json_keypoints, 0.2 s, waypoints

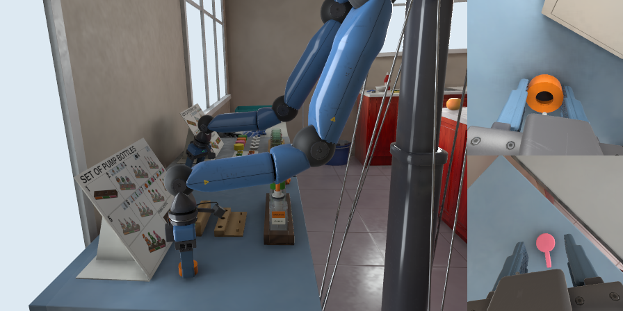R 646 -378 67, 38 -27 -88, -58 -82 0, 52. L 511 299 17, 0 0 -100, 26 -97 0, 46. Base. Camera 292 1052 499, 12 -96 -26, -99 -11 -5
{"right": {"points": [600.4, -345.4, 172.5, 667.3, -348.5, 66.6, 625.6, -407.3, 66.5]}, "left": {"points": [511.4, 298.5, 136.8, 519.9, 267.1, 16.7, 502.9, 330.6, 16.9]}, "base": [0.0, 0.0, 0.000]}

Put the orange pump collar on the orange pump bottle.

{"right": {"points": [600.5, -345.4, 172.6, 667.3, -348.4, 66.7, 625.7, -407.2, 66.6]}, "left": {"points": [502.3, 291.1, 147.5, 509.5, 266.7, 27.4, 494.9, 316.0, 27.5]}, "base": [-0.1, 0.0, 0.000]}
